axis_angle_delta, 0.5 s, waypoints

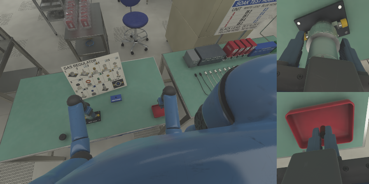R 342 -329 71, 0 0 -100, -17 -99 0, 11. L 488 195 82, 0 0 -100, -66 -75 0, 68. Base. Camera 91 -25 916, 45 -19 -87, -39 -92 0

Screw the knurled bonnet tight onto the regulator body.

right position: 0.0 0.0 0.0; rotation: 0.53 -0.82 0.23 0.1; gripper: 0.0
left position: 0.0 0.0 0.1; rotation: 0.00 0.00 1.00 63.1
